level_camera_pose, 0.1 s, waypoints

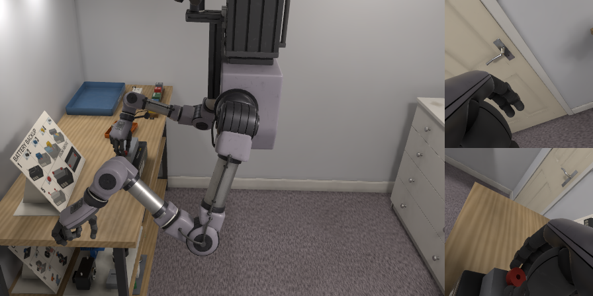R -387 949 1598, 0 100 1, -36 1 -93, 20, tips 15 29 124, 22 64 126, 5 65 125, -11 40 66, -27 38 59. L -368 817 904, 1 100 0, 96 -1 27, 60, tips 15 -9 124, 24 -84 125, 5 -84 125, -11 -40 66, -27 -37 59. Base. Camera 1099, 2 50 87, 100 -4 0
R403737650500600501464501407020t500500500i500500500m500500500r500500500l500500500 L408704476501600500596499527060t500500500i500500500m500500500r500500500l500500500 B500500500

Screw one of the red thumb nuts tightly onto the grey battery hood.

R403738650500600500441500419003t501515495i499492497m500493497r500500498l500500498 L408704476501600500596500527060l500500499 B500501500
